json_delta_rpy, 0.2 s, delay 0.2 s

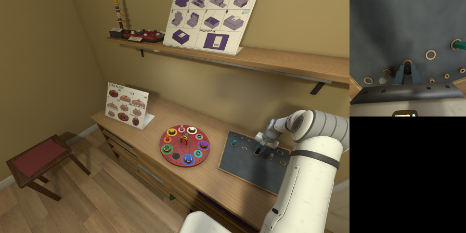R 689 -3 46, 1 0 -100, 25 97 1, 17. Base. Camera -5 197 743, 63 42 -65, 55 -83 0

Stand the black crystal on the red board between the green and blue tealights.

{"arm": {"position": {"x": -18.1, "y": 25.1, "z": 20.0}, "grip": 0.00}}
